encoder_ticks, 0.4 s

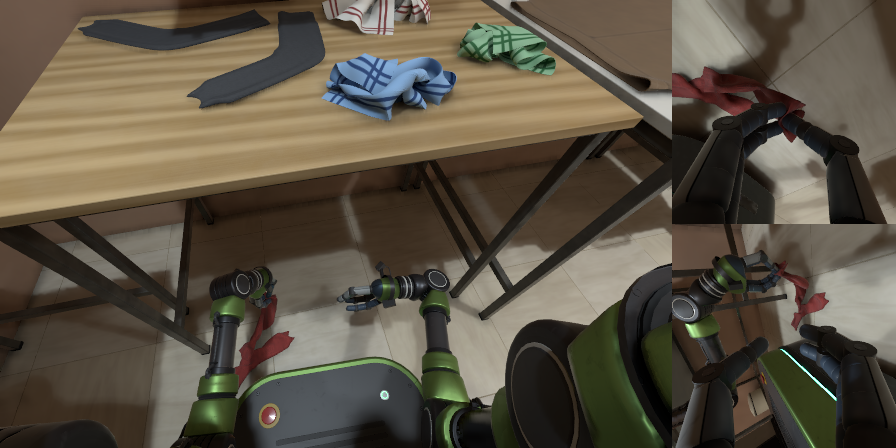R joints 18 -8 87 99 -107 81, 386 -85 263, 4 88 -47, -2 -47 -88, 34, tips 0 -26 145, 12 25 147, -12 25 147. L joints -4 -6 97 26 -58 138, 478 155 155, 1 0 -100, 78 -62 1, 0, tips 0 7 142, 12 -6 145, -12 -6 144. Torso joints 47. Base. Head -9 54. Camera 103 -11 1042, 57 -9 -81, -15 -99 0
2250,1952,3036,3175,830,2971,34,0,-26,145,12,25,147,-12,25,147,2007,1980,3147,2342,1384,3614,0,0,7,142,12,-6,145,-12,-6,144,47,0,0,2048,1949,2668

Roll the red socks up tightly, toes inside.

2250,1952,3036,3175,830,2970,34,0,-26,145,12,25,147,-12,25,147,2054,1968,3288,2383,1205,3548,0,0,-1,138,12,1,142,-12,0,142,47,0,0,2048,1949,2667
